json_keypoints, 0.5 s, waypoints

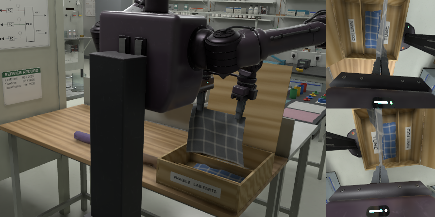R 387 -152 1171, 0 11 -99, 100 0 0, 2. L 386 15 1170, 0 0 -100, -100 -1 0, 2. Base. Camera -783 -661 1544, 77 57 -28, 60 -80 4
{"right": {"points": [386.9, -165.1, 1290.3, 375.4, -152.4, 1171.0, 397.6, -152.4, 1171.0]}, "left": {"points": [386.6, 14.5, 1290.1, 375.2, 14.6, 1170.1, 397.4, 14.7, 1170.1]}, "base": [0.0, 0.0, 0.000]}

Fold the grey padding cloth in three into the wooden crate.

{"right": {"points": [387.1, -163.8, 1290.5, 375.8, -151.3, 1171.2, 397.5, -151.3, 1171.1]}, "left": {"points": [386.8, 15.9, 1290.0, 375.5, 15.9, 1170.0, 397.5, 16.0, 1170.0]}, "base": [0.2, 0.6, 0.000]}
